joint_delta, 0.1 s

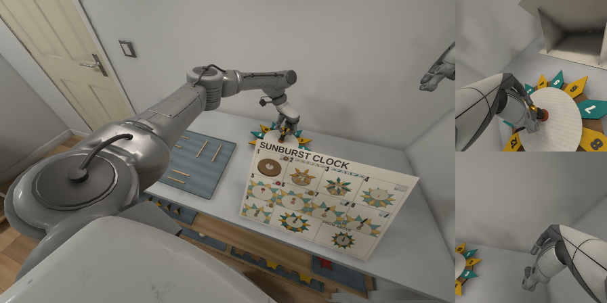R joints 100 53 -75 71 -97 71 -129, 760 -132 1264, 1 14 -99, 99 -10 0, 17, tips 16 28 122, 18 74 124, 7 47 80, -11 44 72. L joints 76 38 -76 53 124 -65 -71, 761 169 942, 0 0 -100, 0 100 0, 3, tips 17 -37 122, 19 -66 124, 7 -47 73, -11 -44 65. Torso joints 781. Base. Head 35 48. Camera 123 45 1478, 54 38 -75, 57 -82 0

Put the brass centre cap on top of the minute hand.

R500501500502500500501501t500501500i500499500m500501500r500500500 L490489504484495501489497t500498499i500503499m500500499r500500500 B500500500 E500500
